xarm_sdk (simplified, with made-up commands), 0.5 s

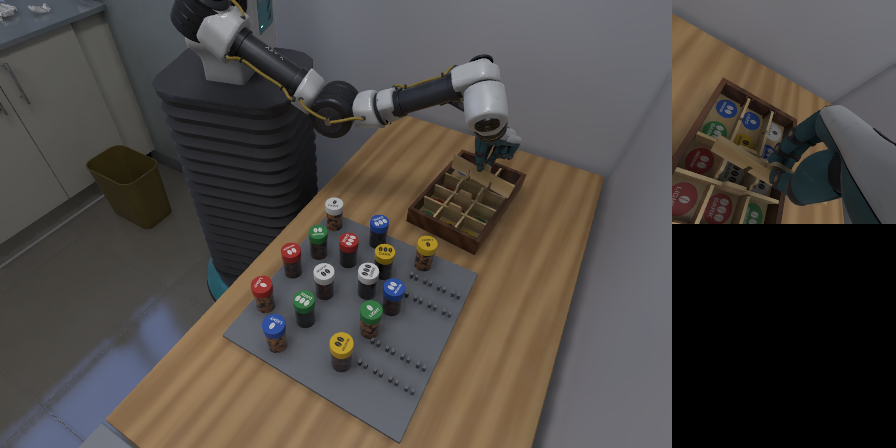R 642 -156 146, 0 0 -100, 51 86 0, 1, tips 15 38 124, 24 54 126, 7 54 125, -10 42 56, -22 42 51. Base. Camera 525 -985 757, -18 66 -72, 96 26 0
arm.set_servo_cartesian([642.4, -156.0, 146.2, -179.9, -0.3, 149.4])
arm.set_gripper_position(5)
arm.move_thumb(15.1, 38.2, 124.2)
arm.move_index(23.6, 53.7, 125.5)
arm.move_middle(7.0, 53.8, 125.1)
arm.move_ring(-9.9, 42.2, 56.3)
arm.move_little(-21.9, 41.8, 51.1)
base.move(0.0, 0.0, 0.0)

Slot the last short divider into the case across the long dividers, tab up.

arm.set_servo_cartesian([641.6, -156.4, 146.6, -180.0, -0.1, 149.4])
arm.set_gripper_position(0)
arm.move_thumb(16.1, 49.6, 120.2)
arm.move_index(22.6, 47.7, 123.0)
arm.move_middle(5.8, 48.4, 122.4)
arm.move_ring(-10.0, 42.4, 56.2)
arm.move_little(-21.4, 41.4, 51.2)
base.move(1.2, -1.9, 9.2)
